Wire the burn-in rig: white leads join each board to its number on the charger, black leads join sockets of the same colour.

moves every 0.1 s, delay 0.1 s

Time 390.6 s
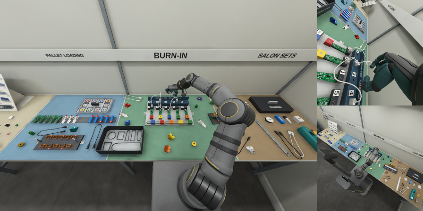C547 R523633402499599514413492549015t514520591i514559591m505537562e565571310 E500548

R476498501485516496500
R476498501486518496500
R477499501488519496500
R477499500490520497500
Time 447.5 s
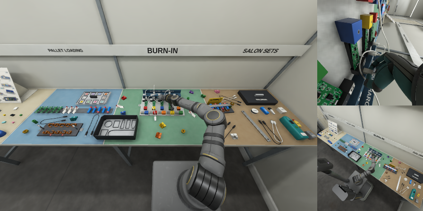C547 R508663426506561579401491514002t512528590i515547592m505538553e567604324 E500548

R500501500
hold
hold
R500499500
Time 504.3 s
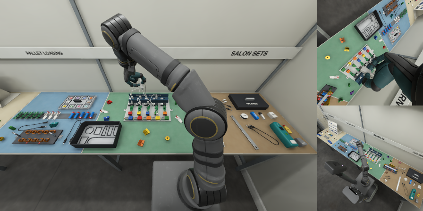C547 R481571350562574526422559519003t516527591i517548592m505538553e530553293 E500548

R461515498499482495500
R468512500500486496500
R481507501
R492503501500496499500
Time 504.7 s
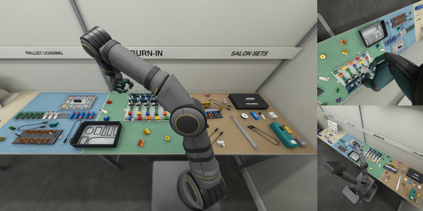C547 R467577349560571538423564502003t516527591i517548592m505538553e521558297 E500548

hold
hold
hold
hold
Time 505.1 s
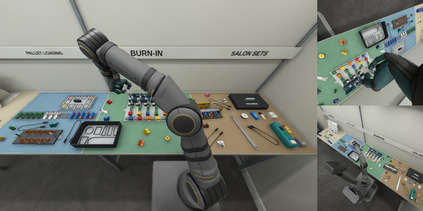C547 R466577349559570539424565500003t516527591i517548592m505538553e519559298 E500548

R502499500
R503498500
hold
hold
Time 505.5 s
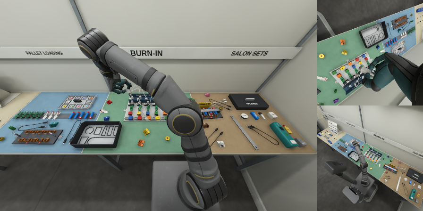C547 R466577349559570539424564500003t516527591i517548592m505538553e519559298 E500548

hold
hold
hold
hold
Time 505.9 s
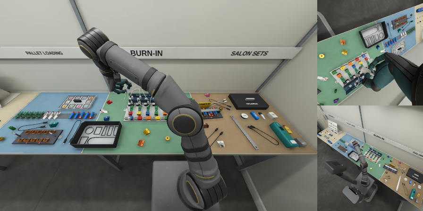C547 R466577349559570539424564500003t516527591i517548592m505538553e519559298 E500548

hold
hold
hold
hold
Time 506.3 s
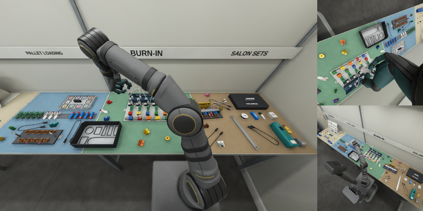C547 R466577349559570539424564500003t516527591i517548592m505538553e519559298 E500548

hold
hold
hold
hold
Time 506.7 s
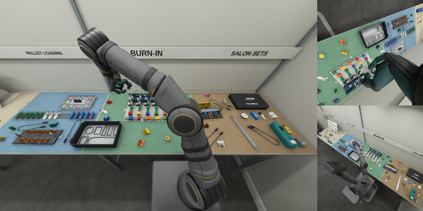C547 R466577349559570539424564500003t516527591i517548592m505538553e519559298 E500548

hold
hold
hold
hold
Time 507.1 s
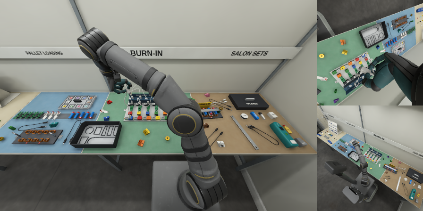C547 R466577349559570539424564500003t516527591i517548592m505538553e519559298 E500548

hold
hold
hold
hold
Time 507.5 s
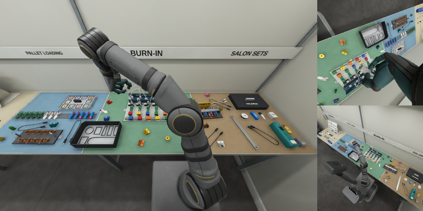C547 R466577349559570539424564500003t516527591i517548592m505538553e519559298 E500548

hold
hold
hold
hold
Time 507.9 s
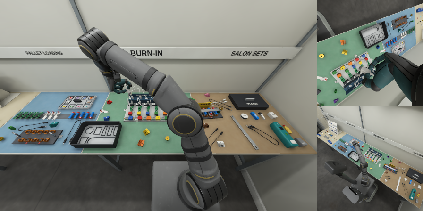C547 R466577349559570539424564500003t516527591i517548592m505538553e519559298 E500548

hold
R502510502
R502523504
R505539506
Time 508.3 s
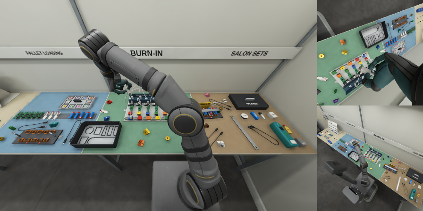C547 R466579349559570539424565500003t516527591i517548592m505538553e520559298 E500548

R508547508
R515551515t502509496i500492495e522495503
R522550523t502510495i500491494e521499506
R529544532497501504500t502512494i501490493
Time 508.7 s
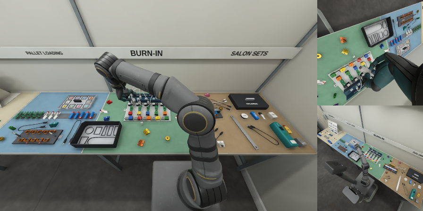C547 R470595353560570539424565500003t516527591i515548592m505538553e526557298 E500548

R533536537493502507500t502514493i503489493
R535528540489504512500t501515493i502487492
R535525540486505514500t501510495i500490494
R533526540485505516500t500507497i501494497
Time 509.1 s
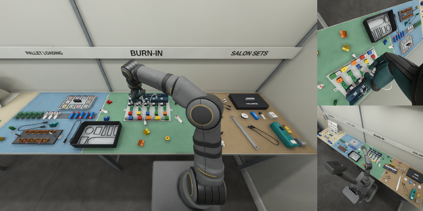C547 R480608366554579530418557497003t517527591i515548592m505538553e534558303 E500548

R531529539485505516500
R527534537485505516500
R523539533485505516500
R519544523484504515500
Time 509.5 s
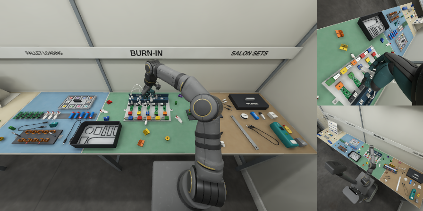C547 R490620378538592511408539494003t517527591i515548592m505538553e541567313 E500548

R518548512485505515500
R518547495485505515500
R519544480485505516500e540518505
R518540470485505516500
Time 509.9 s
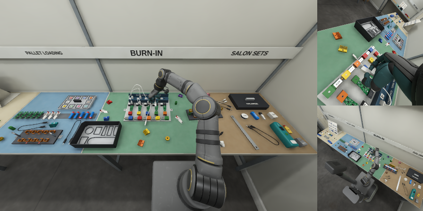C547 R496637381521597491402520494003t517527591i515548592m505538553e548579321 E500548

R516539465485505515500
R512542463488504512500
R509545463491502508500
R506547466
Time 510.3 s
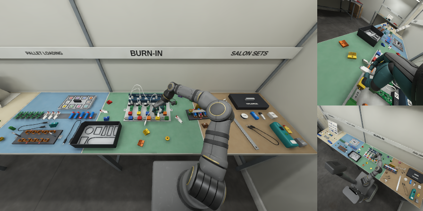C547 R500652368503597474400502497003t517527591i515548592m505538553e563584320 E500548

R504546470498500502500t500509496i502492496
R502540479t499507497i501494497
R501532488t499509496i501492496
R500523496t500507497i501494496
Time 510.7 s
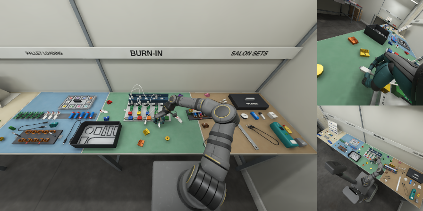C547 R502668358500596471400499498003t516527591i516548592m505538553e569588319 E500548

R500516499
hold
R501503500
R500501500
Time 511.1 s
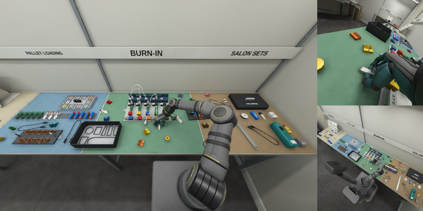C547 R502673358500596471400499497003t516527591i516548592m505538553e569592320 E500548

hold
R500500500
hold
hold
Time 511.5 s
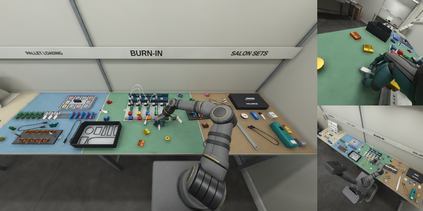C547 R502673358500596471400499497003t516527591i516548592m505538553e569592320 E500548

hold
hold
R500500500
R499500500
hold
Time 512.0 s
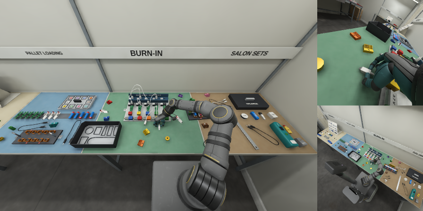C547 R502673358500596471400499497003t516527591i516548592m505538553e569592320 E500548

hold
hold
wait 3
R501501501t500503499i500497499
R501502502499501500500t500499500i500500501
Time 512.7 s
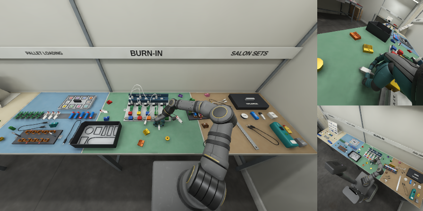C547 R501673358500596471400499497003t516527591i516548591m505538553e569592320 E500548

R500502502498501500500i500501500
R500501502497501500500t500498500i500502500
R501501501496501499500t500498500i500503499
R501502500495501499500t500496500i500504500
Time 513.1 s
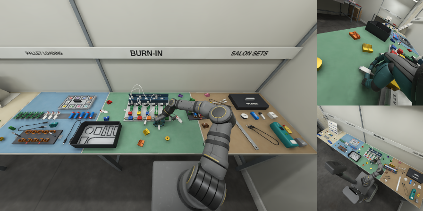C547 R501674358500595470400499498006t516525591i516550592m505538553e569593321 E500548

R501503499495502499500t499494500i499507500m500499504
R500502499496501500500t499497500m500498506
Ri499504500m500499507
Rt499500500i499503500m500500505
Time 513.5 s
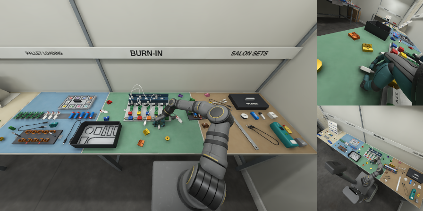C547 R501675358500593464400500500013t515520590i515556592m505536556e568594322 E500548

Ri499502500m500501504
Rt498501500i498502500
hold
hold
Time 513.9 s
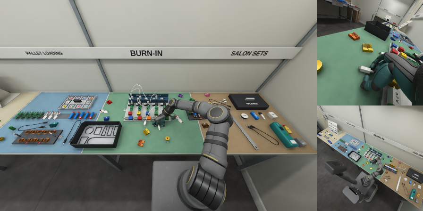C547 R501675358500593463400500500014t515521590i514558591m505537562e567594322 E500548

hold
R500501501496495499500
R500502502493489498500
R499502502490485497500i499500500
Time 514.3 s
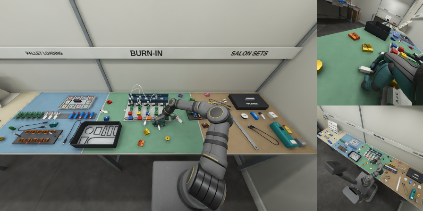C547 R501675358501593463400500499014t514521590i514559591m505537562e567595323 E500548

R499502501490484497500
R499501499491486497500i499500501
R499501497493488498500t499499500
R500501497495493498500
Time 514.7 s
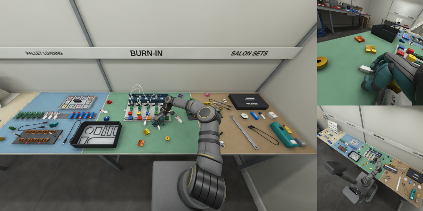C547 R501675358511588453402502481013t514522590i514558591m505537562e558601327 E500548

hold
R501501498499499499500
Rt501500500
hold
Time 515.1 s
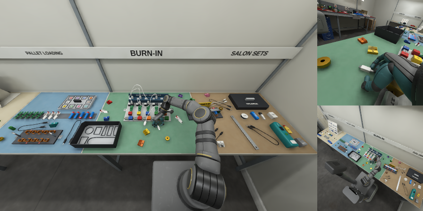C547 R501675357515585450403503475013t513521590i514557591m505537562e555603328 E500548

hold
R500500498500501500500
R499500496500503500500
R499500495500503500500
R499501496i499502501
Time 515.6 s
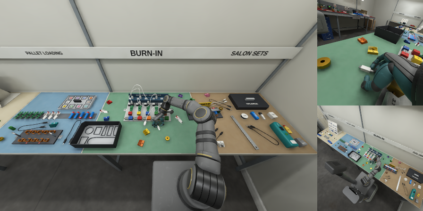C547 R501675357515586450403503476013t514521590i514557591m505537562e556603328 E500548

Ri499502501
hold
Ri499502502
Ri499503502
